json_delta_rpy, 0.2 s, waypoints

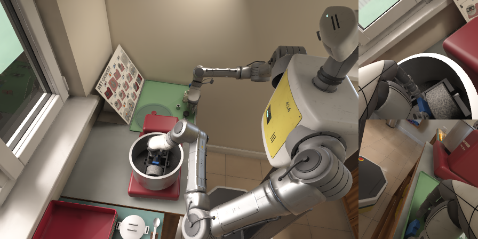R 377 -471 36, 0 0 -100, 15 99 0, 23, tips 14 23 134, 16 78 135, 7 47 80, -11 44 71. L 526 -17 189, 0 -1 -100, -100 -6 0, 11, tips 15 -31 134, 20 -69 136, 7 -49 68, -11 -46 61. Base. Camera 434 550 1101, 2 -65 -76, -99 -12 8

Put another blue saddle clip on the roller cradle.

{"right": {"position": {"x": 0.1, "y": -0.2, "z": -0.2}, "grip": 0.18, "thumb": {"thumb_x": 0.5, "thumb_y": 4.0, "thumb_z": 0.0}, "index": {"index_x": 0.0, "index_y": -5.0, "index_z": 0.0}, "middle": {"middle_x": 0.0, "middle_y": 0.1, "middle_z": 0.2}, "ring": {"ring_x": 0.0, "ring_y": 0.0, "ring_z": -0.3}}, "left": {"position": {"x": 0.4, "y": -1.7, "z": 2.6}, "rotation": {"roll": -0.2, "pitch": -0.1, "yaw": -0.3}, "grip": 0.00, "thumb": {"thumb_x": 1.5, "thumb_y": -10.0, "thumb_z": -2.5}, "index": {"index_x": 0.0, "index_y": 10.0, "index_z": -3.0}, "middle": {"middle_x": -0.1, "middle_y": 0.8, "middle_z": 0.5}, "ring": {"ring_x": 0.0, "ring_y": 0.8, "ring_z": 0.6}}, "base": {"forward": 0.1, "left": 0.1, "turn_left": 0.0}}
